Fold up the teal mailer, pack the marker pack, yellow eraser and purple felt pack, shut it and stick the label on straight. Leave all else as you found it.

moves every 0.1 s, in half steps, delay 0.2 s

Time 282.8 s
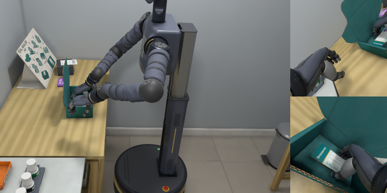C533 R414765630500600500401500487058t516506624i521579625m503579625r488578622l473590609e460714712 L427729557480598506595521475039t515480625i521426625m505426625r487425622l472424609e512653497

Rt499495500l500505498
Rt499500500l500499500
Rl500496502
Ri500501500
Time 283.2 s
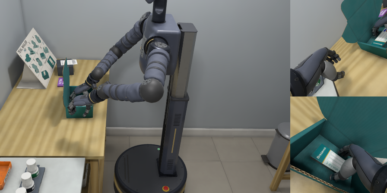C533 R414765630500600500401500487082t516497624i521594626m504594625r488595622l472601604e460714712 L427729557480598506595521475039t515480625i521426625m505426625r487425622l472424609e512653497

R500496500l500498501
R503480499
R504458501
R504434501e481482507
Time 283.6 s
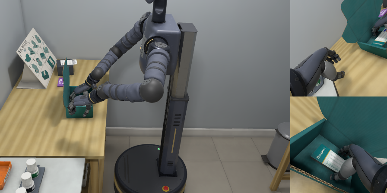C533 R414765630500600500401500487083t515498624i521595625m504595625r488596622l472597606e460714712 L427729557480598506595521475039t515480625i521426625m505426625r487425622l472424609e512653497

R509416501l500501500e475478505
R521408502e479480503
R532414510e486484507
R532438541500502500500e501486534
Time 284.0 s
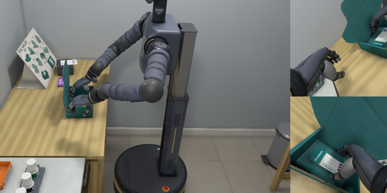C533 R415751630500600500401500487083t515498624i521595625m504595625r488596622l472596606e457711713 L427729557480598506595521475039t515480625i521426625m505426625r487425622l472424609e512653497

R529468575500504500500e519486568
R520492598501506498500e533482590
R512504607501508498500e545476598
R508508609500508500500e553468601
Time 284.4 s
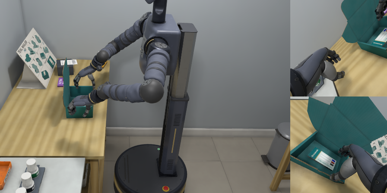C533 R421738638499600500401499489083t515498624i521595625m504596625r488596622l472596607e457707720 L427729557480598506595521475039t515480625i521426625m505426625r487425622l472424609e512653497

R507508608500506500500
R507508608501506498500
R507508608500508500500
R508508609500508500500
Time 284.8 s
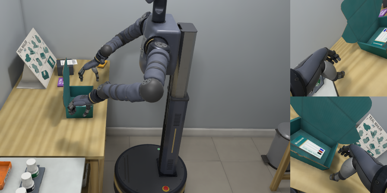C533 R423739662500600500400500494083t515498624i521595625m504596625r488596622l472596607e468701742 L427729557480598506595521475039t515480625i521426625m505426625r487425622l472424609e512653497

R508508609500508500500
R507508608500508500500
R507508608500506500500
R507508608500506500500
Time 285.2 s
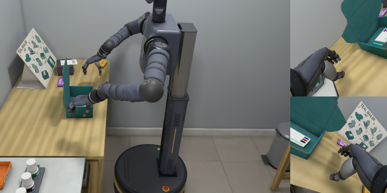C533 R425741685500600500400500500083t515498624i521595625m504596625r488596622l472596607e482687760 L427729557480598506595521475039t515480625i521426625m505426625r487425622l472424609e512653497

R507508608500508500500
R507508608500508500500
R507506608500508500500
R507508608500508500500
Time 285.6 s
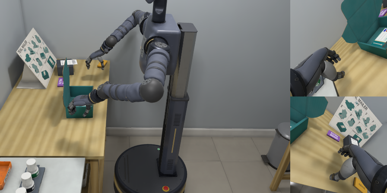C533 R426743709500600500400500505083t515498624i521595625m504596625r488596622l472596607e495667771 L427729557480598506595521475039t515480625i521426625m505426625r487425622l472424609e512653497

R508508607500508500500
R508508609501508498500
R508508609501506498500e524454500
R507508608500506500500e518464498
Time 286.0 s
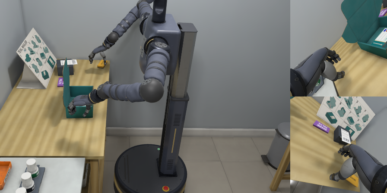C533 R427744732500600499401500510083t515498624i521595625m504596625r488596622l472596607e502650773 L427729557480598506595521475039t515480625i521426625m505426625r487425622l472424609e512653497

R506508605502508501500e516476498
R508516599500508500500e506486499
R506522588500506500500
R502534554
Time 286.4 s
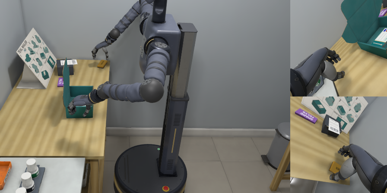C533 R429746755500600500401500515083t515498624i521595625m504596625r488596622l472596607e506641773 L427729557480598506595521475039t515480625i521426625m505426625r487425622l472424609e512653497

R499540519
R500528500
hold
hold
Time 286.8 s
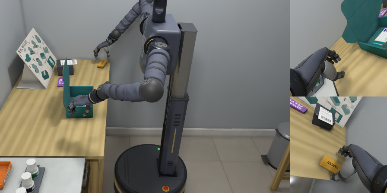C533 R430753768501600500402501518083t515498624i521595625m504596625r488596622l472596607e505644773 L427729557480598506595521475039t515480625i521426625m505426625r487425622l472424609e512653497

hold
hold
hold
R501516503500502500500t500506500i500495500m500495500r500495500l500496502
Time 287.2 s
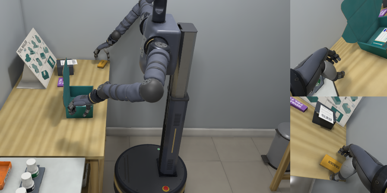C533 R430754768500600500402500518083t515498624i521595625m504596625r488596622l472596607e505645773 L427729557480598506595521475039t515480625i521426625m505426625r487425622l472424609e512653497

R501530506
R502538504i500495500m500495500r500495500l500496502
R501540503t500505500i500495500m500495500r500495500l500497501
R502538501t500505500i500495500m500495500r500495500l500495501
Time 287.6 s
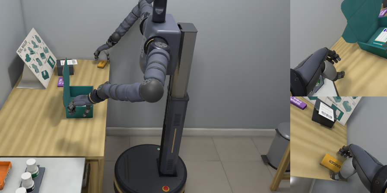C533 R430758768500600500402500519073t515503624i521591625m504591625r488591622l472593608e504648773 L427729557480598506595521475039t515480625i521426625m505426625r487425622l472424609e512653497

R500530500t500505500i500495500m500495500r500495500l500495501
R500518500t500505500i500495500m500495500r500495500l500498500
Rt500505500i500495500m500495500r500495500l499501499
Rt500505500i500495500m500495500r500495500l499503498
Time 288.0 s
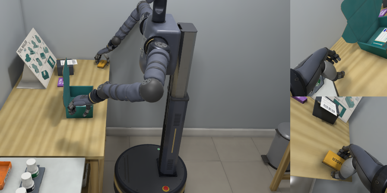C533 R430766769500600500402500519063t515508624i521585625m504586625r488586622l473584611e502654773 L427729557480598506595521475039t515480625i521426625m505426625r487425622l472424609e512653497

Rt500504500i500495500m500495500r500495500l499503498
Rt500504500i500495500m500495500r500495500l499503498
Rt500504500i500495500m500495500r500495500l499508498
Rt500504500i500495500m500495500r500495500
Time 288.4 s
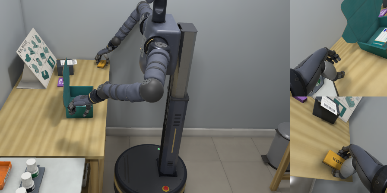C533 R430766769500600500402500519051t515514624i521579625m504580625r488580622l473582611e502654773 L427729557480598506595521475039t515480625i521426625m505426625r487425622l472424609e512653497

Rt500499500i500499500m500498500r500495500
Rt500505500i500499500m500500499r499500500
Rt500510499i500497499m500500499r499500500
Rt500514498i500495499m500499499r500499500
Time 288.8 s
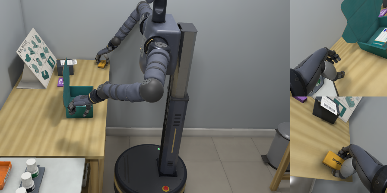C533 R430766769500600500402500519048t515513624i521576626m504576625r488575622l472590609e502654773 L427729557480598506595521475039t515480625i521426625m505426625r487425622l472424609e512653497

Ri500494499m500498500
R500496500i500493499m500496500
R500478500
R501458496
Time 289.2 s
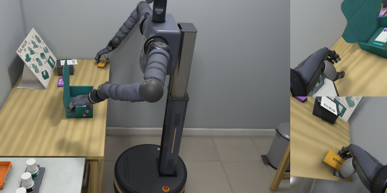C533 R430766769501600500402500519046t516516624i521577625m504577625r487576622l472590609e502654773 L427729557480598506595521475039t515480625i521426625m505426625r487425622l472424609e512653497

R499444473
R498442446500498500500
R496454417500496500500
R493472396500494500500
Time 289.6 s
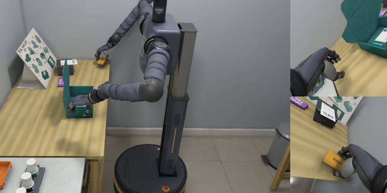C533 R430757765500600500402500519046t515516624i521576625m504577625r487576622l472590609e504649773 L427729557480598506595521475039t515480625i521426625m505426625r487425622l472424609e512653497

R491480388500494500500
R493482389500494500500
R493482389498494499500
R494482387498494499500
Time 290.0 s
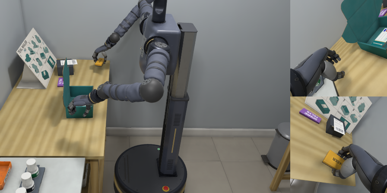C533 R428750743500600501401500515046t515516624i521576625m504576625r487576622l472590609e504648773 L427729557480598506595521475039t515480625i521426625m505426625r487425622l472424609e512653497

R494480387499494502500
R492480386499492502500
R494482387500494500500
R493482389500494500500
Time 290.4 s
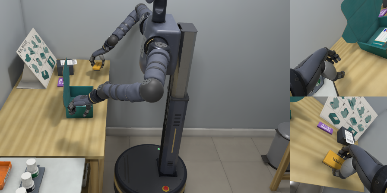C533 R427746719500600500401500510046t515516624i521576625m504576625r487576622l472590609e499658772 L427729557480598506595521475039t515480625i521426625m505426625r487425622l472424609e512653497

R493480389500494500500e438582463
R491482388500494500500
R491484388500492500500
R491488388500492500500t499511498i499493499r501497499
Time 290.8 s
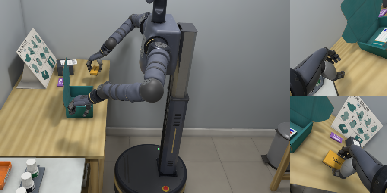C533 R426742695500600500400500506046t515516624i521576625m504576625r487576622l472590609e488676767 L427729557480598505595521475039t515480625i521426625m505426625r487425622l472424609e512653497

R489492388500492500500
R487496387500492500500e426560409
R485496386500490500500
R482498387500490500500
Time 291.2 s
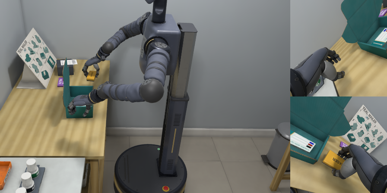C533 R424740670500600500400500500046t515515624i521576625m504576625r488576622l472590609e473694751 L427729557480598505595521475039t515480625i521426625m505426625r487425622l472424609e512653497

R484500388498490499500
R484498388500490500500e450524399
R485498391500490500500e455516399
R485500398499492502500e463510408
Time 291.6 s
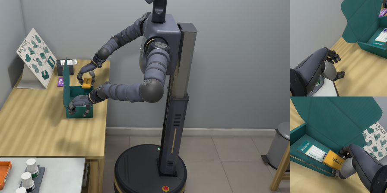C533 R420739646501600500400501493046t515515624i521576625m504576625r488576622l472590609e459703730 L427729557480598506595521475039t515480625i521426625m505426625r487425622l472424609e512653497

R480500426499494502500
R476498457
R482498483
hold
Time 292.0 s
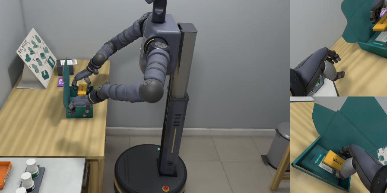C533 R416739627500600501401500487046t515515624i521576625m504576625r488576622l472590609e451706711 L427729557480598506595521475039t515480625i521426625m505426625r487425622l472424609e512653497

R499500502
hold
hold
R501518503
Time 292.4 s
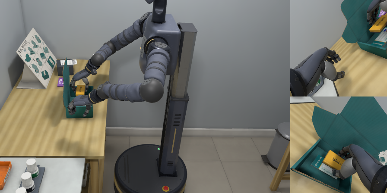C533 R415739626500600500401500487046t515515624i521576625m504576625r488576622l472590609e450705708 L427729557480598506595521475039t515480625i521426625m505426625r487425622l472424609e512653497

R501540503
R501560503
R499568502
R502564501
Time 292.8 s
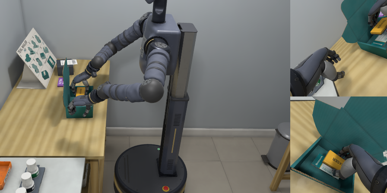C533 R415745626500600500401500487046t515515624i521576625m504576625r488576622l472590609e452707709 L427729557480598506595521475039t515480625i521426625m505426625r487425622l472424609e512653497

R502552501e511510502
R500538500
R500526500
R501512498
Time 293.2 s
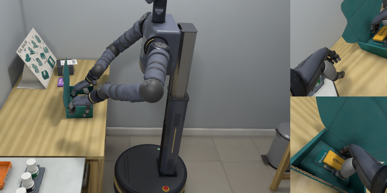C533 R415758626500600500401500487046t515515624i521576625m504576625r488576622l472590609e455710709 L427729557480598506595521475039t515480625i521426625m505426625r487425622l472424609e512653497

hold
R500500500t499512499r500499500
hold
Rt499509499i500496499m500498499
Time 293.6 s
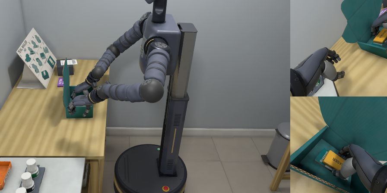C533 R415760626500600500401500487046t515515624i521576625m504576625r488576622l472590609e456711709 L427729557480598506595521475039t515480625i521426625m505426625r487425622l472424609e512653497

Rt500503500i500499500m500499500r500499500
Rt501499500i500501500m500501500r500501500l500501500
Rt500498500i500502500m500502500r500502500l500502499
Rt500497500i500503500m500504500r500503500l500504499
Rt500496500i500504500m500505500r500504500l500505498
Rt500489500i500512500m500512500r500513500l500507497
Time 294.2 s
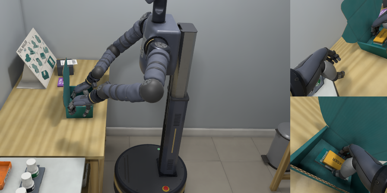C533 R415760626500600500401500487049t515514624i521577625m504577625r488577622l472590609e456711709 L427729557480598506595521475039t515480625i521426625m505426625r487425622l472424609e512653497

Rt500484500i500518500m500517500r500516500l499511494
Ri500514500r500515500
Ri500508500r500509500l500505498
Rl501498502
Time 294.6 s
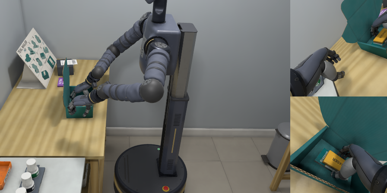C533 R415760626500600500401500487071t515504624i521589625m504589625r488589622l472598606e456711709 L427729557480598506595521475039t515480625i521426625m505426625r487425622l472424609e512653497

Rm500501500l501495503
hold
hold
R502496501
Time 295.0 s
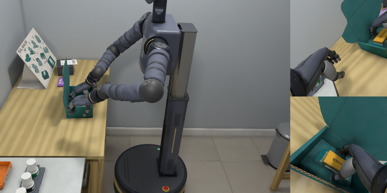C533 R415760626500600500401500487087t515496624i521597625m504597625r488598622l472600605e456711709 L427729557480598506595521475039t515480625i521426625m505426625r487425622l472424609e512653497

R502480501
R502458501
R504432501
R512414503e478476504
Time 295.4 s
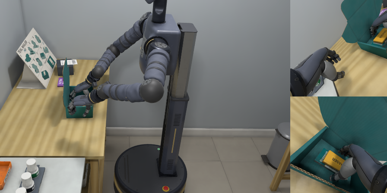C533 R415758626500600500401500487087t515496624i521597625m504597625r488598622l473597606e456711709 L427729557480598506595521475039t515480625i521426625m505426625r487425622l472424609e512653497

R527414518
R536428539
R524458572
R500484599
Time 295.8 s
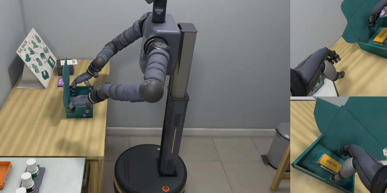C533 R418742627500600500401499487087t515496624i521597625m504597625r488598622l473597606e452707711 L427729557480598506595521475039t515480625i521426625m505426625r487425622l472424609e512653497

R487498612e534466610
R484498613e538456608
R484496610e546452603
R483498607501498498500
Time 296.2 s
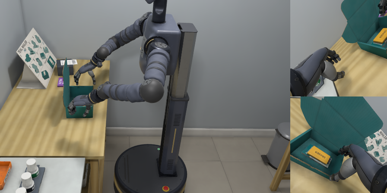C533 R419736646500600500401500487087t515496624i521597625m504597625r488598622l473597606e457702729 L427729557480598506595521475039t515480625i521426625m505426625r487425622l472424609e512653497

R473502605
R457508599
R435516582
R416522564
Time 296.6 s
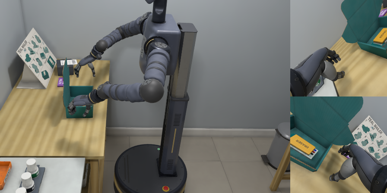C533 R415736670500600500401500486087t515496624i521597625m504597625r488598622l473597606e468691749 L427729557480598506595521475039t515480625i521426625m505426625r487425622l472424609e512653497

R404526546
R399528535499500502500e473500482
R398530533e465502474
R401532532
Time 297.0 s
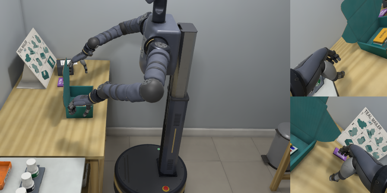C533 R398741684501600500401501486087t515496624i521597625m504597625r488598622l473597606e470687753 L427729557480598506595521475039t515480625i521426625m505426625r487425622l472424609e512653497

R406536528
R418542524
R449546514
R483546503
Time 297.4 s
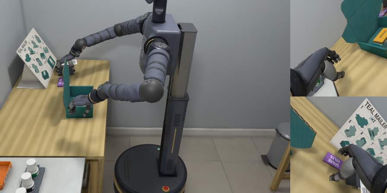C533 R377747691501600500401500486087t515496624i521597625m504597625r488598622l473597606e462688747 L427729557480598506595521475039t515480625i521426625m505426625r487425622l472424609e512653497

R501530498
hold
hold
R499500497
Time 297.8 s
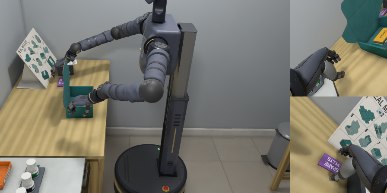C533 R370756693500600500401500486087t515496624i521597625m504597625r488598622l473597606e459692742 L427729557480598506595521475039t515480625i521426625m505426625r487425622l472424609e512653497

hold
hold
hold
R501520498500498500500t500506500i500495500m500495500r500497500l500495502
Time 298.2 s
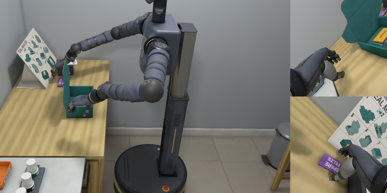C533 R370756693500600500401500486087t515496624i521597625m504597625r488598622l473597606e459692742 L427729557480598506595521475039t515480625i521426625m505426625r487425622l472424609e512653497

R501540496
R499548497m500495500r500496500l500495502
R500540500t500505500i500496500m500495500r500496500l499494501
R501524498t500505500i500495500m500495500l499496500
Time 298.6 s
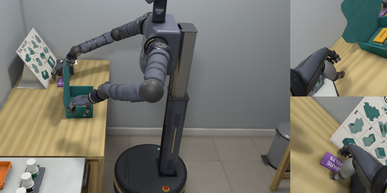C533 R370762692500600500401500485077t515501624i521593625m504593625r488595622l473591609e459693740 L427729557480598506595521475039t515480625i521426625m505426625r487425622l472424609e512653497

Rt500505500m500495500r500496500l499497500
Rt500505500i500495500m500495500r500496500l499501499
Rt500505500i500495500m500495500r500496500l499503498
Rt500505500i500495500m500495500r500496500l499503498
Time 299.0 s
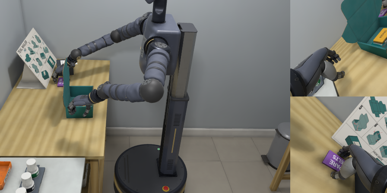C533 R370766692500600500401500485067t515506624i521588625m504588625r488591622l473583611e459696739 L427729557480598506595521475039t515480625i521426625m505426625r487425622l472424609e512653497

Rt500505500i500495500m500495500r500496500l499507498
Rt500504500i500495500m500495500r500496500l499508498
Rt500504500i500495500m500495500r500496500
Rt500504500i500495500m500495500r499495500
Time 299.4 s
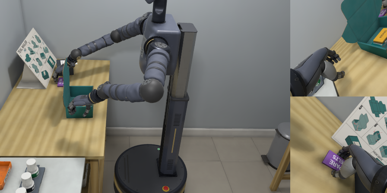C533 R370766692500600500401500485055t515512624i521582625m504581625r488586622l473584611e460696739 L427729557480598506595521475039t515480625i521426625m505426625r487425622l472424609e512653497

Rt500499500i501500500m500499500r499494500
Rt500505500i500499500r500492500
Rt500510499i500497499m500499499
Rt501513499i500494499m500498499
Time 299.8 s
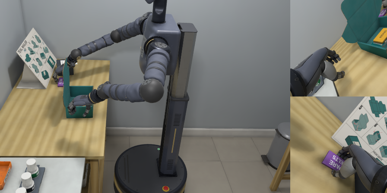C533 R370766692500600500401500485052t515512624i521579626m504579626r487580622l472590609e460696739 L427729557480598506595521475039t515480625i521426625m505426625r487425622l472424609e512653497

Rm500497499r500498499
R500496500t500512499i500493500m500496500
R500480500
R502460501
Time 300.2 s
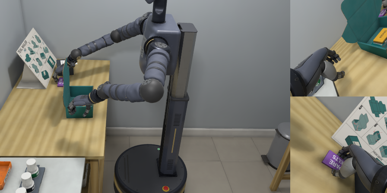C533 R370766692500600500401500485050t516514624i521578625m504579625r487577622l472590609e460696739 L427729557480598506595521475039t515480625i521426625m505426625r487425622l472424609e512653497

R517442497i500494499e505472528
R537432491
R564436488
R586448483
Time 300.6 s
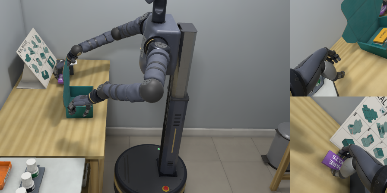C533 R373756692500600500401500485049t516514625i521578625m504578626r487577622l472590609e460693742 L427729557480598506595521475039t515480625i521426625m505426625r487425622l472424609e512653497

R597456481
R597458478
R594460472501502498500
R591462462
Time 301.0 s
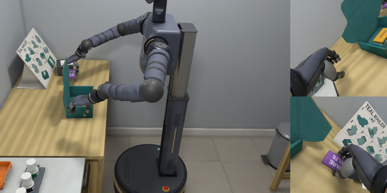C533 R391745688499600500401499485049t516514625i521578625m504578626r487577622l472590609e468688752 L427729557480598506595521475039t515480625i521426625m505426625r487425622l472424609e512653497

R578470442e498504496
R562482419
R539492403t498512498m500497499
R523502395
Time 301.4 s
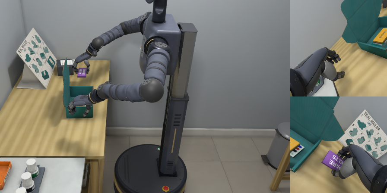C533 R409738679499600500401499486049t516514625i521578625m504578626r487577622l472590609e472687755 L427729557480598506595521475039t515480625i521426625m505426625r487425622l472424609e512653497

R513504391
R512506392e448542409
R511504394e453536405
R511504394e461532401
